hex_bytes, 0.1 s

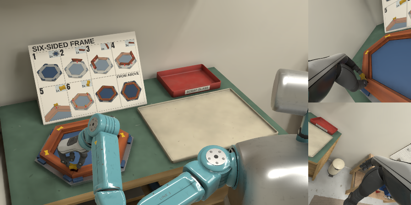R 747 591 1044, 0 100 0, -3 0 100, 96, tips 15 -12 123, 21 106 124, 4 106 125. L -232 832 886, -4 99 11, 99 5 -12, 10, tips 15 -29 124, 16 -63 126, 7 -45 63. Base. Camera 891, 1 56 83, 100 -3 0

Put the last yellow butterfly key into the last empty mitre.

800800800800800800000800800800800800800800800800800800800800800800FFF800800800800800800800800800800800800
